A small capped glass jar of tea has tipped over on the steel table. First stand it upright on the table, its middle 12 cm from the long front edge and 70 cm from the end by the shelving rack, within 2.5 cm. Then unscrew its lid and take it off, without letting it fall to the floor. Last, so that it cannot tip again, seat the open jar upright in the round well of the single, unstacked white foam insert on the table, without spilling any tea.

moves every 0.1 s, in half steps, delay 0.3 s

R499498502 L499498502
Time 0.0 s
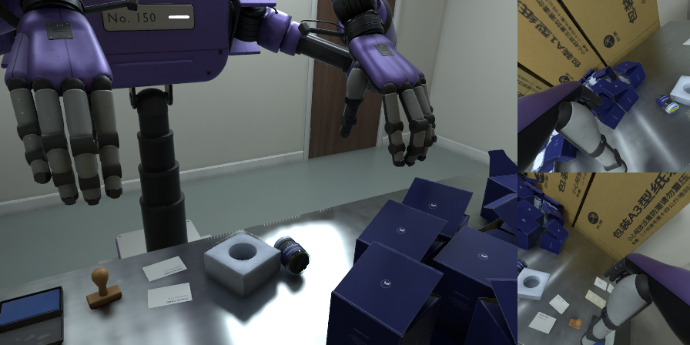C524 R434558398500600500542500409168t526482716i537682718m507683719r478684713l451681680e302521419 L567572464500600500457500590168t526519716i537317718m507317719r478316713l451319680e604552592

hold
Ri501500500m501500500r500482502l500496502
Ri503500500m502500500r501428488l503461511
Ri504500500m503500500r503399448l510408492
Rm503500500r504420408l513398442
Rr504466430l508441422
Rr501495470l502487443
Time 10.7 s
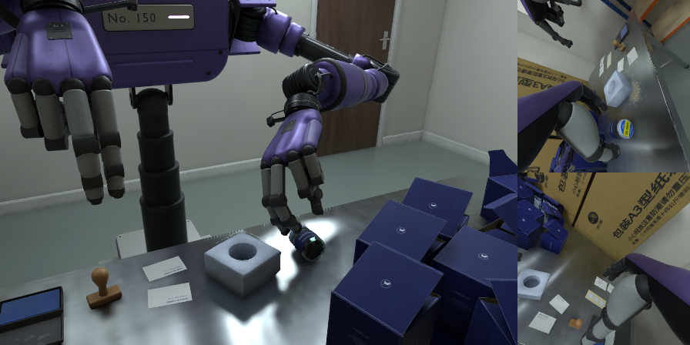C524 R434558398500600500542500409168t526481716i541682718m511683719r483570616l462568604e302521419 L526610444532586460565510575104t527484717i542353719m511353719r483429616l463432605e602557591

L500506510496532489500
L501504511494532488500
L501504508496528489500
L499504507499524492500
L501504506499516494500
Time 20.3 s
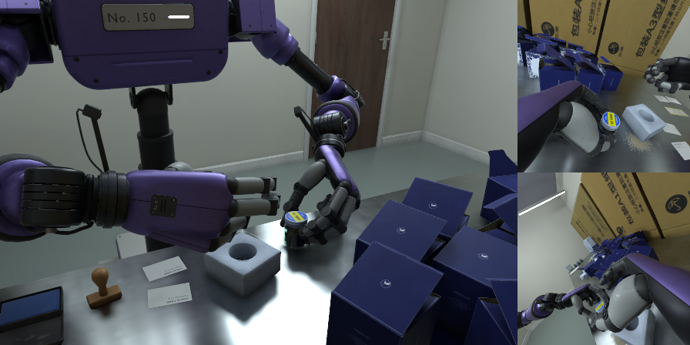C524 R491580424545531584588500453088t526524718i542639719m511639719r483571616l463568604e326585441 L525622451438563452439501580049t527458717i542383719m511384719r483425598l461427589e585588632

L500504503500498500500t501486498i499507499m500507498
L499506504502496501500t499500500i500501500m500501500
L499508504502498501500t500501500i500499500m500499500
R500498503 L499506502501504498500t500502500i500497500m500497500
L497500500501512493500t500503500i500496500m500496500r501500500l499500500
L498492499500518487500t500507500i500490500m500490500r501501503l499501503
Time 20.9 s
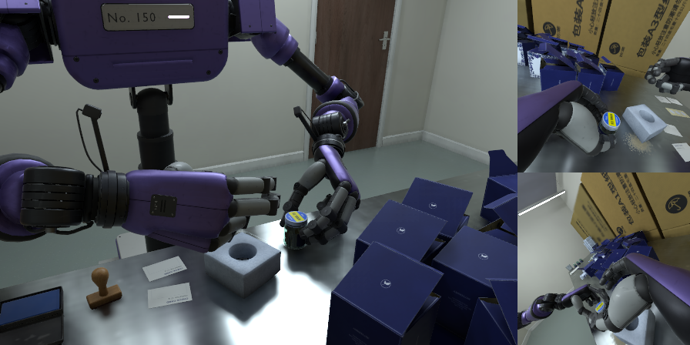C524 R491580424545531584588500453088t526524718i542639719m511639719r483571616l463568604e326585441 L526622451439563452438500579052t527461718i542382720m511383719r483425598l461427589e584589632

L500488497499522482500i499491500m500491500r500501506l502505505
L500486497499528479500t499502500r500502506l501502506
L501486498499530479500t499499500m500498500r500506507l501502509
L501484498499530479500r500504507l501501507
L500484500499530476500t500499500r499502506l502501507
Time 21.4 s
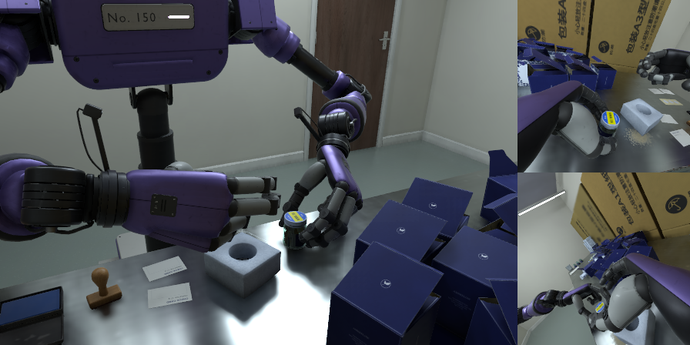C524 R491580424545531584588500453088t526524718i542639719m511639719r483571616l463568604e326585441 L525622451440571464456508590069t526467718i541371720m511372719r484427605l461430595e593579626

L500482497499530476500l501500503
L498482496500530477500r499500503l501500503
L497484498499530479500r500499503
L496484499497532478500
L496486499497530478500r500499502
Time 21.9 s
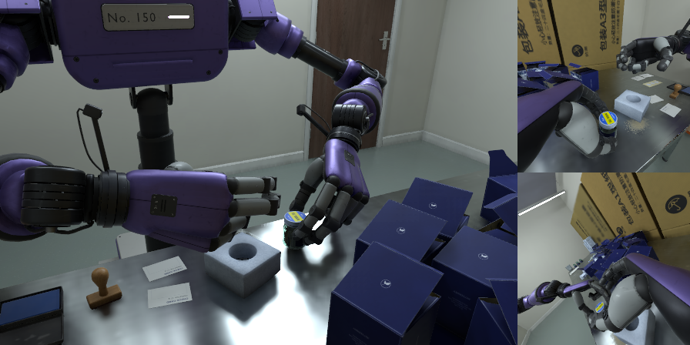C524 R491580424545531584588500453088t526524718i542639719m511639719r483571616l463568604e326585441 L525620451447582479483514598068t526466718i541371720m511371719r483431613l463431603e601565616

L495484496497530478500
L494486498499530476500
L494486498499530476500
L491486498499530479500
L493486499499530479500
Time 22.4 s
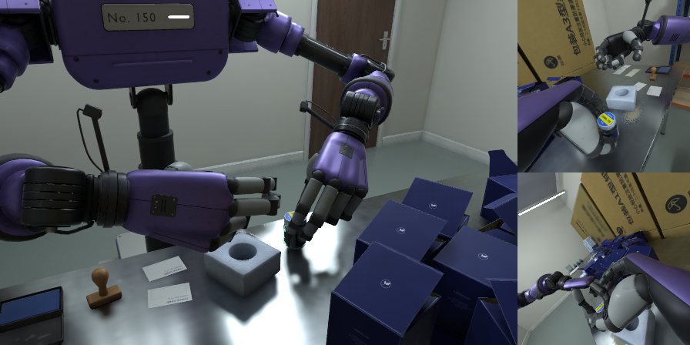C524 R491580424545531584588500453088t526524718i542639719m511639719r483571616l463568604e326585441 L525618451464593492519516597068t526465718i541371720m511371719r483430616l463431605e603559605

L493488499499530479500
L493488499500530477500
L491488498500530477500
L493488499497530478500e490486436
L492490501499528479500
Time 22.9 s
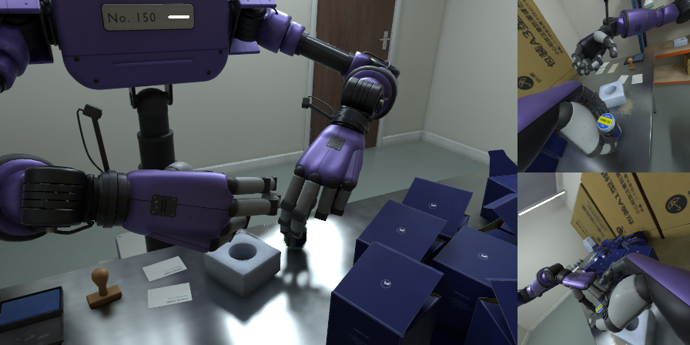C524 R491580424545531584588500453088t526524718i542639719m511639719r483571616l463568604e326585441 L524616451480598499546510588068t526465718i541371720m511371719r483430616l463431605e602556592

L494490501499524482500
L494492501500518484500
L496494502499510492500
hold
hold
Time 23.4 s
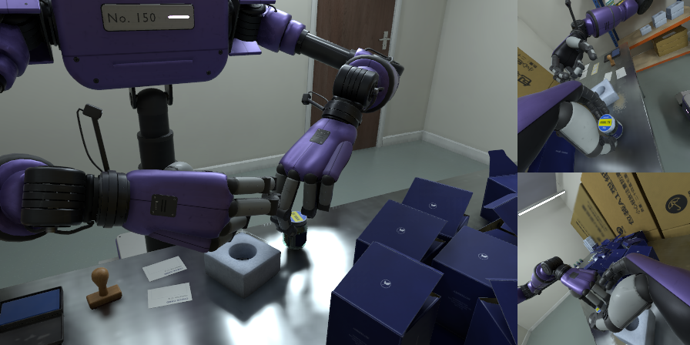C524 R491580424545531584588500453088t526524718i542639719m511639719r483571616l463568604e326585441 L524614450500600500568500573068t526465718i541371720m511371719r483430616l463431605e601551581

hold
L494496501500500503500t500496500i500506500m500505500
L490492500t500488500i500514500m500512500
Lt500488500i500514500m500512500
Lt500489500i500514500m500513500
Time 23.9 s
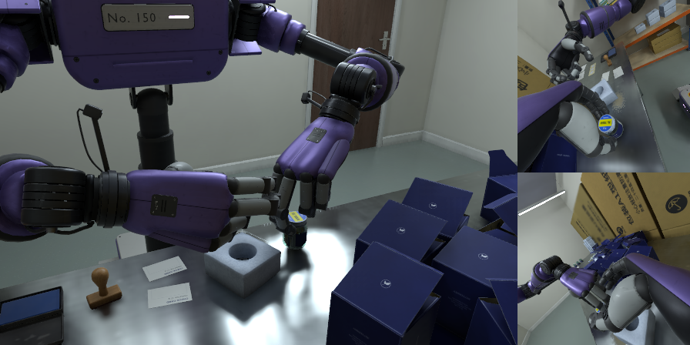C524 R491580424545531584588500453088t526524718i542639719m511639719r483571616l463568604e326585441 L523614450499600500568500573062t526463718i541375720m511374720r483430616l463431605e601551581

Lt500502500i500502499m500508500
Lt501491498i499506498m500503498r500500498l500500498
Lt502478495i498509497m500505496r500500495l501500495
L499498502t502470492i498512496m500508495r500500495l501499495
Lt502473493i498513496m500510496r500500495l501499496
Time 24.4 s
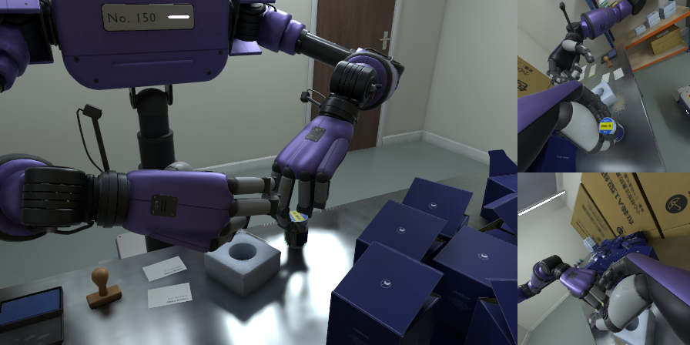C524 R491580424545531584588500453088t526524718i542639719m511639719r483571616l463568604e326585441 L523613450499600501568500573046t526457718i542385720m511385720r483430614l463431603e601551580

Lt502473493i498516496m500512496r500499495l501499496
Lr500499495l501499496
L499492502r500499495l501499496
L496472499500502500500r499499495l500499496
L493446499500506500500
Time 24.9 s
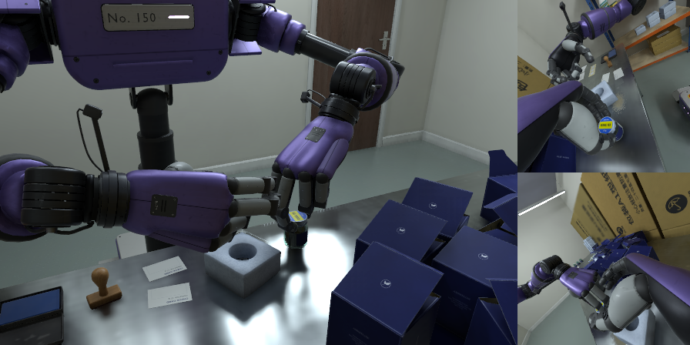C524 R491580424545531584588500453088t526524718i542639719m511639719r483571616l463568604e326585441 L523613450499600501568500573044t526455717i542384720m511384719r483429606l463430596e601551580

L488416496498510499500r499499496l500499496
L485400496498514499500
L482392494500514500500t503474494r500498498l500499497e489462440
L478394493503514500500r500497498l500499499e487458436
L466398486503516500500
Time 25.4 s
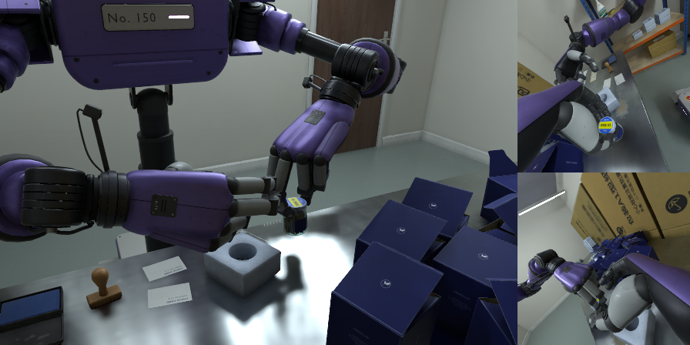C524 R491580424545531584588500453088t526524718i542639719m511639719r483571616l463568604e326585441 L521598449499600499573501568044t526455717i542385720m511384719r483428600l462428590e601546576

L452408477501516498500
L434428471501514498500
L423448465501512498500
L428468469500510500500
L445478477498508499500
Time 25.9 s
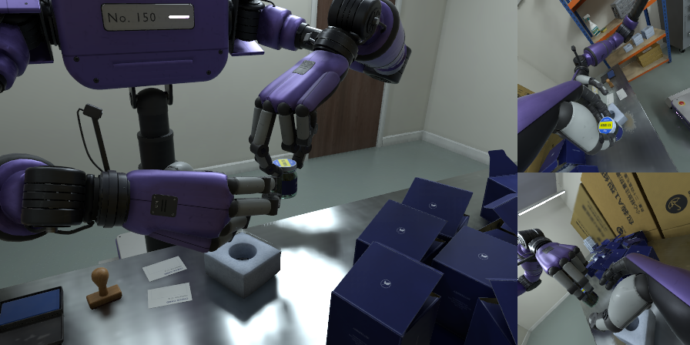C524 R491580424545531584588500453088t526524718i542639719m511639719r483571616l463568604e326585441 L509572443500600500583500556044t526455718i542385720m511385719r483426598l461427589e597536560

L470488489497504500500
hold
hold
hold
hold
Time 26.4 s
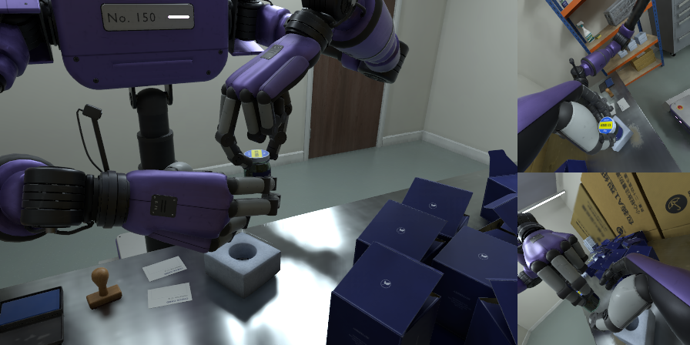C524 R491580424545531584588500453088t526524718i542639719m511639719r483571616l463568604e326585441 L499569439501600500585499552044t526455718i542385720m511385719r483426598l461427589e590533547

hold
R508500522t500505500i500495500m500495500
R519504538
R524508550t500505500i500495500m500495500
R524506544t500504500i500495500m500495500
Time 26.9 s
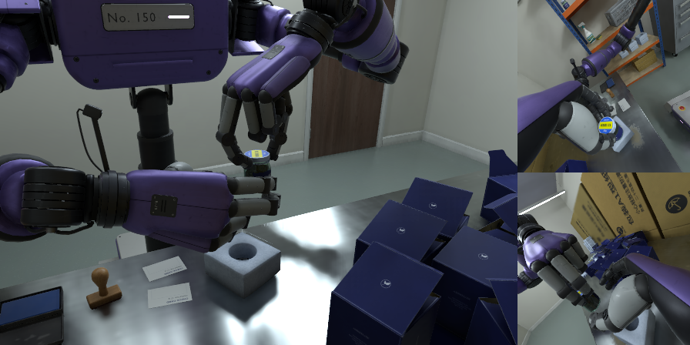C524 R492580425545531584588500453086t527526718i542638719m511638719r483571616l463568604e326585441 L499569438500600500585500552044t526455718i542385720m511385719r483426598l461427589e591534548

R517504536t500504500
R513502526i500499500m500499500r500500499
R506500515t500509498i500496499m500496499r500500496l500500497
Rt499501500i500499500m500499500r499500500l500499500
Rr500500501l500500501
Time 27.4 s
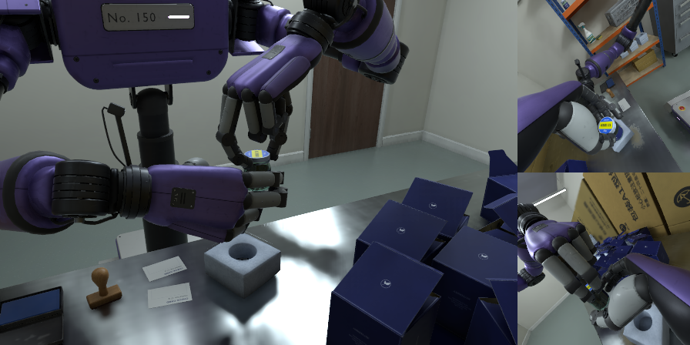C524 R498582436545531584588500453071t527533718i542631719m511631719r483571615l463568604e328588444 L499569439500600500585500552044t526455718i542385720m511385719r483426598l461427589e590534548

Rr500500502
Rt500504500i500496500m500496500
R500498503t500513500i500488500m500488500 Lt503473493r499499499
Rt500513500i500488500m500488500
Rt500512500i500488500m500494500
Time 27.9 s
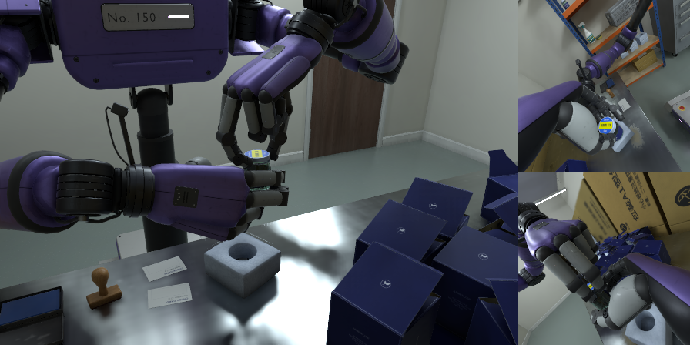C524 R498583436545531584588500453064t526537718i542627719m511626719r483570616l463568604e328588444 L499569439500600500585500552044t526455718i542385720m511385719r483426598l461427589e591534548

Rt500505498i499498499m500498498r500500499l501500499
Rt501515496i499495498m500494497r500501495l501501496
R499498504t502524494i498490497m499489496r500500495l501501495
Rt503526494i498488497m499488496r500500495l501501496
Rt503526494i498486497m499486496r500500495l501501496
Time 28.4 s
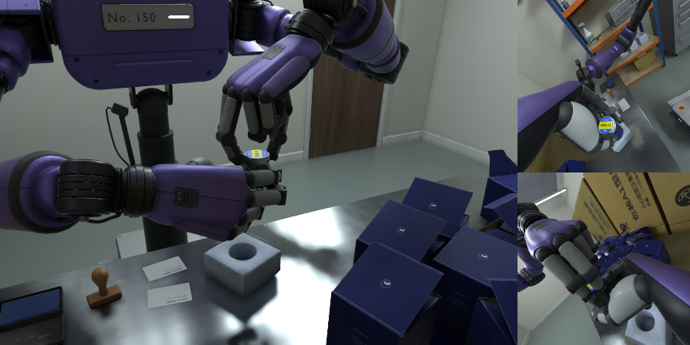C524 R498583436545531584588500453052t526542718i542621720m511621719r483571614l463569603e328588444 L499569439500600500585500552044t527455718i542385720m511385719r482425598l461427589e590534548

Rr500501495l501501496 L499498502500498500500e493500489
R498498503500506500500r500501495l500501496 L499498502500488500500e498496496
R495498503500512500500t502527493i499487497r499501495l500501496 L498496503500476500500
R492498507500520500500r499501495l500501496 L498496503497464500500
R492498507500526500500 L499496504497452500500t508473493
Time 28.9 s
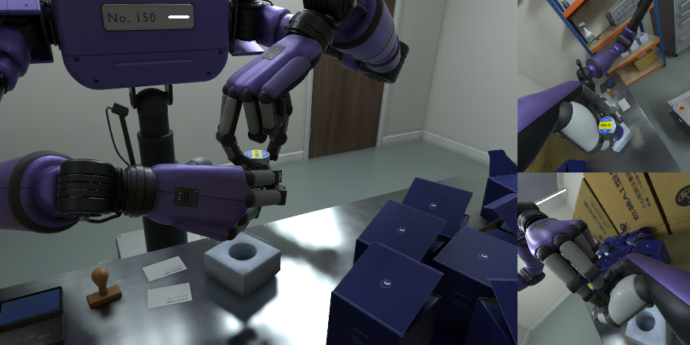C524 R498583436547531583587500451051t526543718i541620720m511620719r483571605l463571594e327589444 L499569438500600501582500557044t524455717i542385720m511384719r482425598l461427589e591533549

R492498507500532500500t503525494i498485496r500502497l500501497e447506509 L500496503498442499500
R491498508500536500500 L499494504498436499500t514473494i497514496m498515495
R488498509500534500500m499484494r499502498l500501498 L496494505498438499500
R490498510501532498500m500486495r499502498 L496494505498442499500
R494498511501528498500 L496496505498444499500t504473493i497516496m500511496
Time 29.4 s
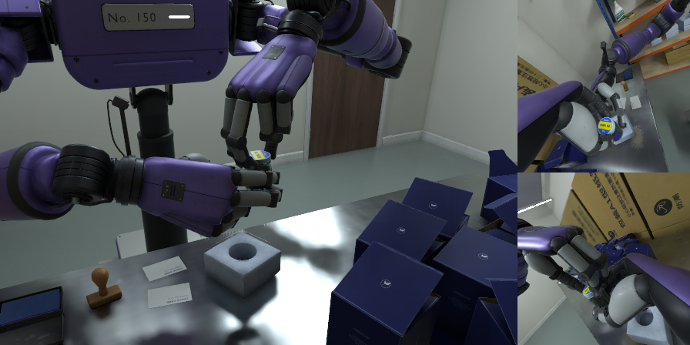C524 R498583436563532570574501433051t525544717i541620719m511621720r483573599l462573590e312589446 L499569438500600500551500586044t525455717i543385720m511384719r482425598l461427589e595531553

R497500513501526498500e511560554 L496498505501446498500
R499498514500526500500e529582576 L495496503502448497500
R499498514500528500500 L495498503504444495500
R499500514501530498500 L495498503504438495500t501473493
R500500516500532497500 L495498503504434495500e441488420
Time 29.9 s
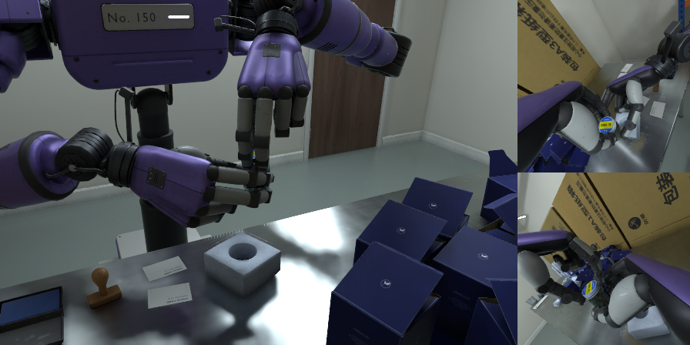C524 R496582437582532547549500413051t526543718i541619719m511620719r482574598l461573589e307602459 L499569438498600498493502600044t529455718i542384720m510385719r482425598l461427589e592530549

R502500517500534497500 L495498503507434495500e439466419
R503500515500534497500 L493498502507434495500e444428423
R503500515501534498500e565548592 L494498501507434495500e441402426
R503500515500534500500e558532571 L494498501507434495500e436396432
R504496514498534499500e557522560 L494496501508434496500e431402435
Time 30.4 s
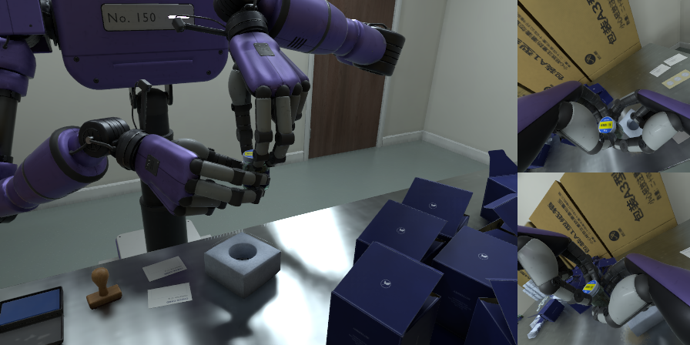C524 R496583437592532522523500403051t526543718i541620719m511620719r482574598l461573589e320623489 L499569438497600497440501580044t528455718i542384720m510385719r482425598l461427589e580522532

R508496516498534499500e559516551 L496496502507434498500e428402443
R508498516500534500500e559512544 L496496502507436498500e426396452
R508498516500532500500e561506536 L499496502507436498500e421398458
R508496516500532500500e563502524 L499494502506434499500e420414462
R509496515500534500500e566498514 L497496500504434501500e420434465
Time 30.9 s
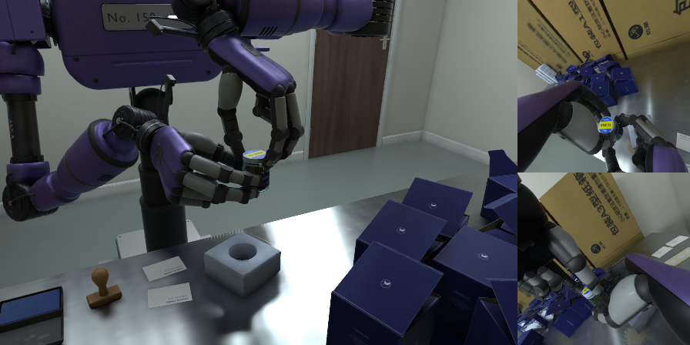C524 R496583438594531487486500401051t526543718i541620719m511620719r482574598l461573589e334631509 L499569438499600497403500523044t527455718i542384720m510385719r482425598l461427589e564495518

R509498515500534500500e567492502 L497496500504434501500e422444469
R510498513500532500500e569488493 L499498502504434501500e423446472
R509496512502530501500e571484485 L497496500504436501500e423450478
R509496512502526501500e565482480 L497496500503446502500t502474493e432462480
R508496509502522501500e557480479 L499496502503454502500e444474484
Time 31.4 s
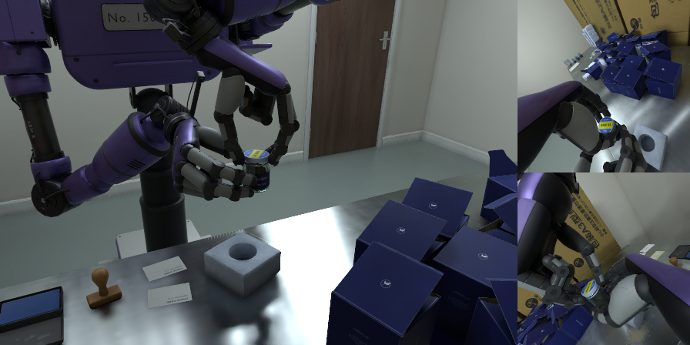C524 R496583439585530457455500411051t526543718i541620719m511620719r482574598l461573589e350631516 L499569438501600498408500460044t527455718i542384720m510385719r482425598l461427589e546474511

R508496509502520501500e553480478 L500498503503460502500e433458488
R507496508502518501500t504527493i499488497m499488496e549482477 L499498502500464503500e415438494
R503496505500514503500e543482478 L497492500499470502500e411440496
R503494505500508503500 L499486502499482502500e439472493
L500482500500494500500e473504489
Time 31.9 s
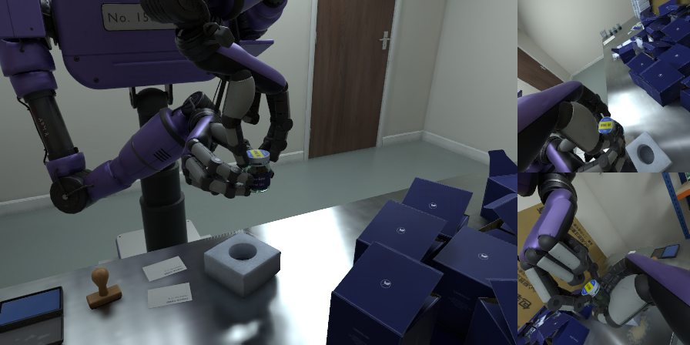C524 R497583440574530440437500423051t526543718i541620719m511620719r482574598l461573589e363627514 L499569438500600500432500426044t527455718i542384720m510385719r482425598l461427589e528457511

hold
hold
hold
hold
hold
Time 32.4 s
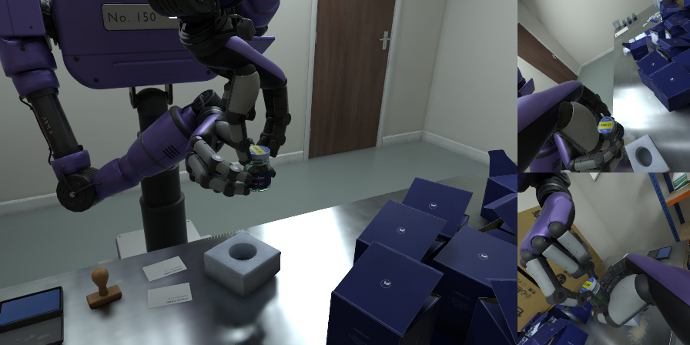C524 R497583440572531438435499424051t527543718i541620719m511620719r482574598l461573589e367626513 L499566438500600500437500423044t527455718i542384720m510385719r482425598l461427589e522450512

Rt501527493
R499498502 L500488500500502500500
L503470492500504500500e508534486
L511462473500508500500e519558476
L527478443500514500500e520590462
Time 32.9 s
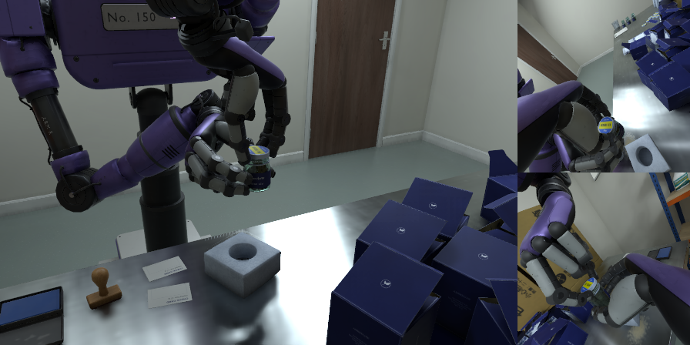C524 R497583440572531438435499424051t526543718i541620719m511620719r482574598l461573589e367626513 L499565438500600500436500423044t527455718i542384720m510385719r482425598l461427589e521450512

L540500420500518500500t501474493e511616450
L545514411497520500500e498620448
L543526417496520499500e483606456
L538540426492522497500e480598464
L530562437488524496500e492602468
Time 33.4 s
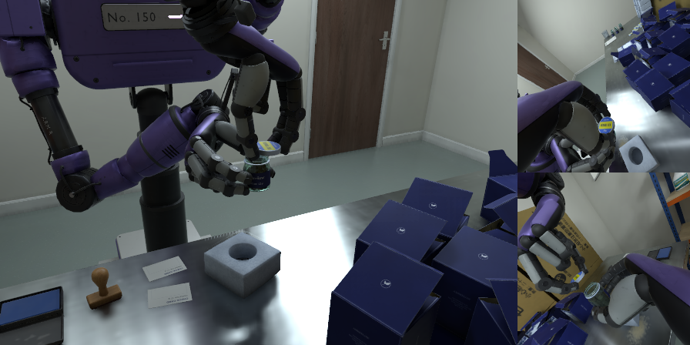C524 R497583439572532438435499424051t526543718i541620719m511620719r482574598l461573589e367626513 L508561419498600504425501434044t526455717i542385720m510385719r482425598l461427589e526468505

L524586453488526496500e507606475
Re502496491 L518596471487524494500e521602486
L510600485487522494500e525594494
L505602491488520496500e519594495
L502604491491520498500e511588496
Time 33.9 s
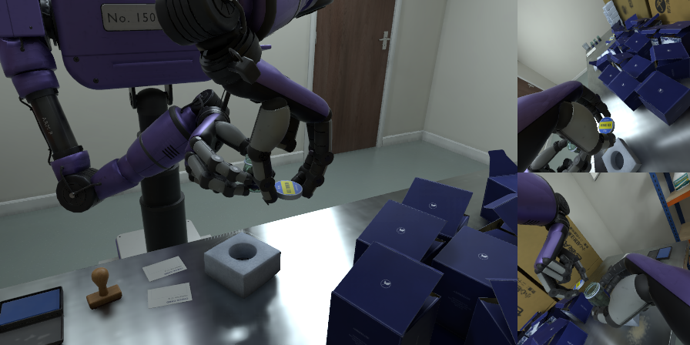C524 R497583440572531438435499424051t526543718i541620719m511620719r482574598l461573589e367626513 L515581405498600504412500452044t526455717i542385720m510385719r482425598l461427589e525491498

L505604494494520498500e505596497
L504600495496520499500
L501592496494518501500
L500582497494514501500
L500570500496510499500
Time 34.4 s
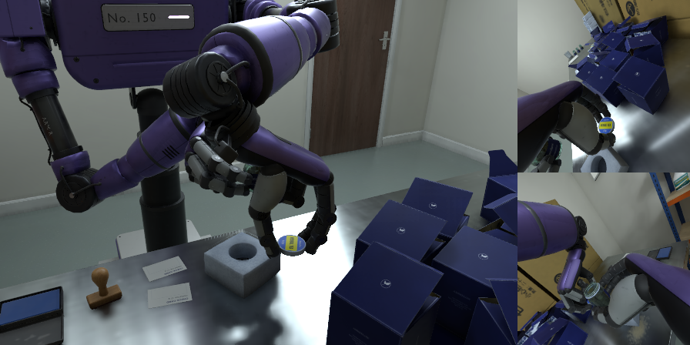C524 R497583440572531438435499424051t526543718i541620719m511620719r482574598l461573589e367626513 L516608402500600502405500469044t526455717i542385720m510385719r482425598l461427589e531511499

L500560503497508500500
L500546503497508500500
L499534504e481528495
L499522504497502500500e479520494
hold
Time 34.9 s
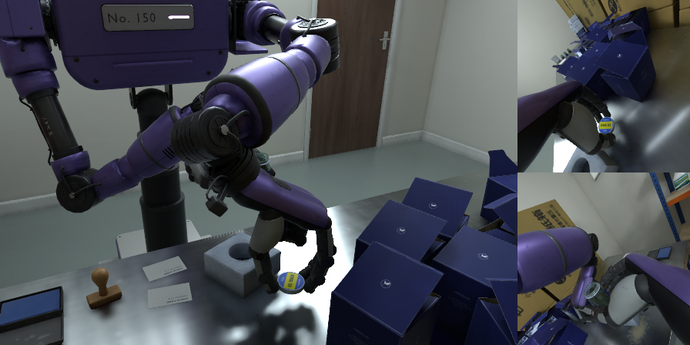C524 R497583440572531438435499424051t526543718i541620719m511620719r482574598l461573589e367626513 L516624401500600501403500478044t526455717i542385720m510385719r482425598l461427589e533521500

hold
hold
hold
Lt501485497i499509498m500507498
Rt500527494m500488497 L498498503500498500500t500499500i500501500m500501500l500500501e472528491
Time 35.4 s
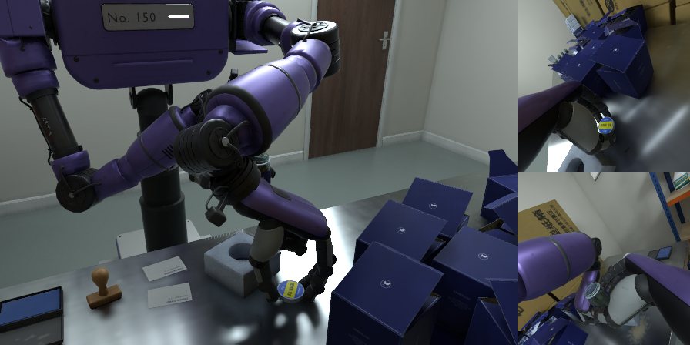C524 R497583440572531438435499424051t526543718i541620719m511620719r482574598l461573589e367626513 L516627401500600500402500478044t526455717i542385720m510385719r482425598l461427589e533522500

Lt500501500i500499500m500499500l500500501e473530492
L499496504500502500500t500502500i500497500m500497500l501500500
L500476503t500502500i500496500m500496500l501500500
L499448502500504500500t500506500i499491500m500492500r500501503l501501502
L496418505500508500500t500507500i499491500m500491500r500503507l501503505
L497402508501514498500t500504500i500494499r500502506l502503510e507452501
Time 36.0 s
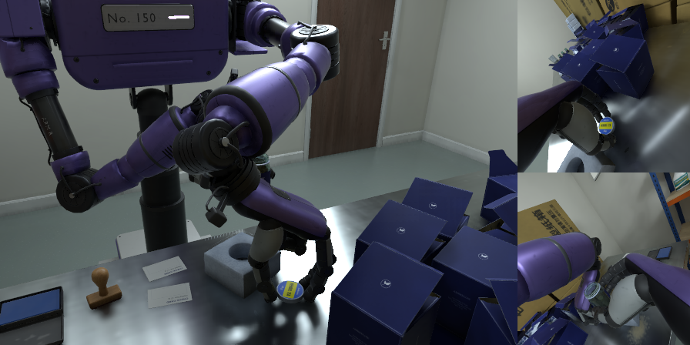C524 R497583440572531438435499424051t525543718i541620719m511620719r482574598l461573589e367626513 L516626401500600500402500478050t526458718i542382720m510382720r482425598l461427589e534523501

Rt503527494m499487496 L497394510501522498500r500502511l501501506e518442506
L494392511503530500500t500499500l501500505e526440513
L494394513504532501500r500501508l501500503e526446513
L496394512504532501500i500501500m501500500l501500503e525444517
Re503496490 L492394514504532501500l501500503e525446520
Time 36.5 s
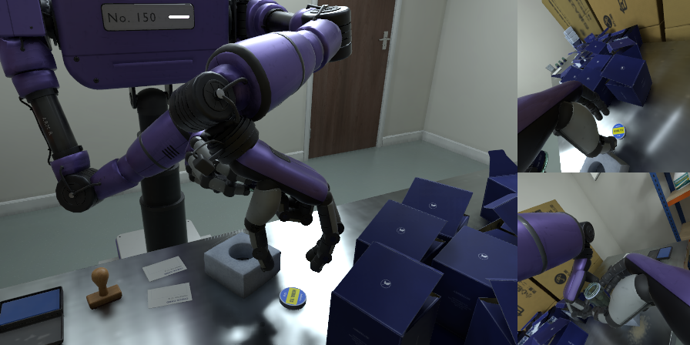C524 R497583440572531438435499424051t525543718i541620719m511620719r482574598l461573589e366626513 L516603402501600498400501492065t526464718i542372719m510373720r482429610l462430599e543507504

L490392515503532500500r500500501l501501502e525446523
L487408526504534501500e530456526
L486412530504534501500l501501501
L478418547502532501500
L469432565502530501500
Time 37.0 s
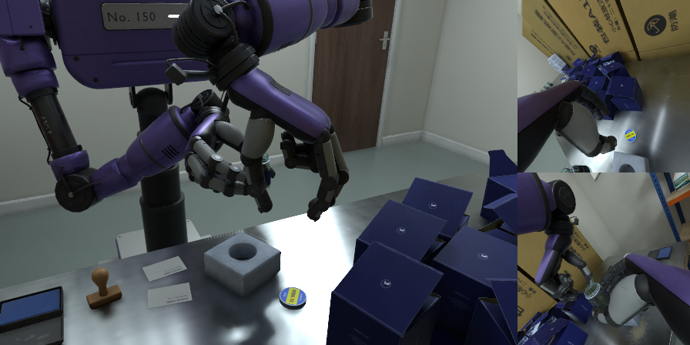C524 R497583440572531438435499424051t525543718i541620719m511620719r482574598l461573589e367627512 L514574407502600499404502527064t526463718i542373719m511373720r482430616l463431603e555489512

L461460581503530500500e540484534
R500500503500500500500 L458480592504528501500e536490531
R499498502 L454496594506526502500e533504526
L456506588506522502500e529514521
L470528563507516501500e517522508
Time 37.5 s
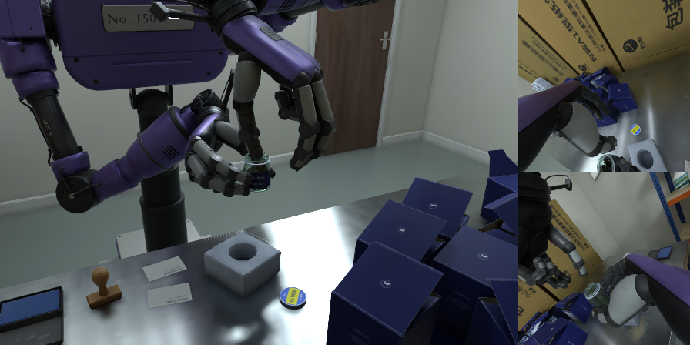C524 R497583440572531438435499424051t525543718i541620719m511620719r482574598l461573589e367626512 L507559421503600497415504552064t526463718i542373719m511373720r483430616l463431604e567479524

L483544538509508502500e508534496
L492550517e500534490
L496538505e497532488
L498520503e497524490
L499502502e498516493
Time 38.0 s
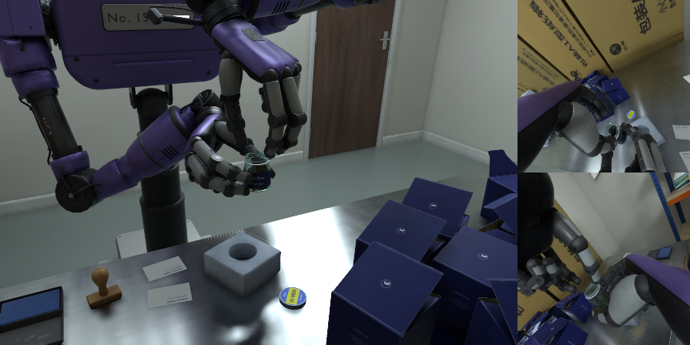C524 R497583440572531439435500424051t525543718i541620719m511620719r482574598l461573589e366626512 L499565438503600497424504565064t526463718i542373719m511373720r483430616l463431604e572482528

hold
hold
hold
hold
L498500503t500491500i500508500m500509500
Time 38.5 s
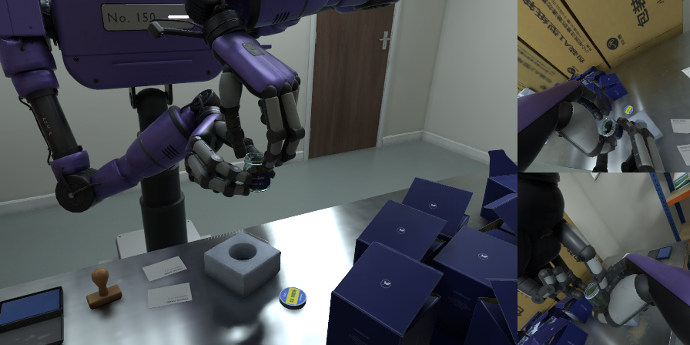C524 R497583440572531439435500424051t525543718i541620719m511620719r482574598l461573589e367626512 L499569438502600500424502565064t526463718i542373719m511373720r483430616l463431604e572484527

L498502503497500500500t500488500i500512500m500513500
Rt504527493 L498502503t500488500i500512500m500513500
L498500503499500502500t500489500i500512500m500513500
Lt500497499i499500500m499502499
L498500503t501486496i498503498m499505496r500499495l500500497
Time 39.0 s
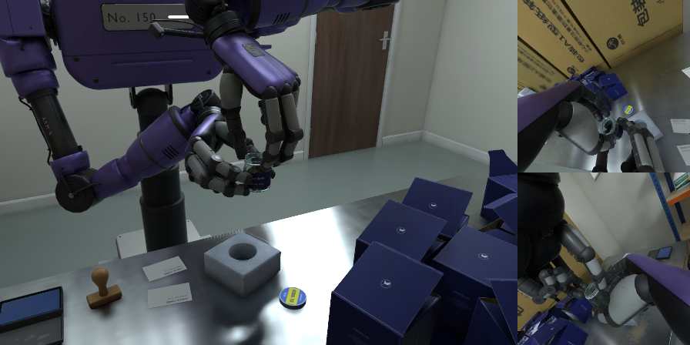C524 R497583440572531439435500424051t526543718i541620719m511620719r482574598l461573589e367626512 L499569438502600498424502565043t526453718i542385719m511384720r483430616l463431604e572484527

Lt502476493i498507497m499509495r500500495l501500495
Lt503475493i499510497m500511495r500500495l501499496
Lt502475493i499513497m500514495r500499495l501499496
Lr500499495l501499496
Rt502520496i499490499m499490497 Lr500499495l501499496
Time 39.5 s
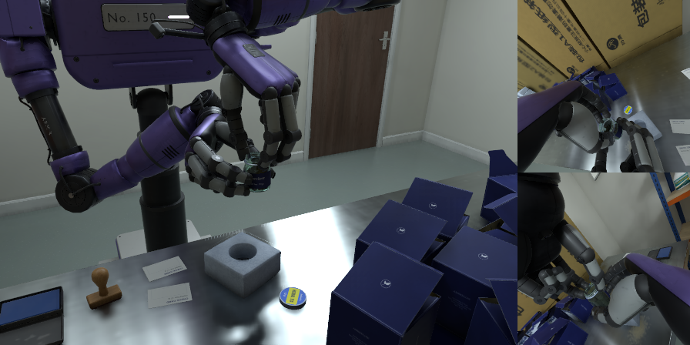C524 R497583440572531439435499424051t526543718i541620719m511620719r482574598l461573589e366626512 L499569438501600499424502565040t526451717i541385719m511385719r483430611l463431600e573484528

R499498502500498500500t501507499i500497500m500497499e498496480 Lr500499495l500499496
R499498502500496500500t500499500i500501500m500501500l500500501e493492464 Lr499499495l500499496
R499498502500498500500t500498500i500502499m500502500l500500501e498490460 Lr499499495l500499496
R496496505500502500500t500497500i500503500m500503500l501500500e503488461
R482494519500500500500t500497500i500504500m500504500l501500500e488486444 Lr500498497l500498498
